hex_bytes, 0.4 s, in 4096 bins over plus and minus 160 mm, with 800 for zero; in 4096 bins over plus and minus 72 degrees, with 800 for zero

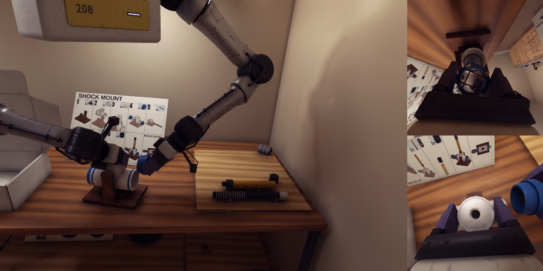R -272 392 689, 12 64 76, 99 0 -15, 70. L -147 415 684, -67 72 -17, -13 -34 -93, 66. Base. Camera 539, 2 39 92, 100 -6 0

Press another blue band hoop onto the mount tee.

8008008008008008005DC86A80489B8097FC80A673800800800
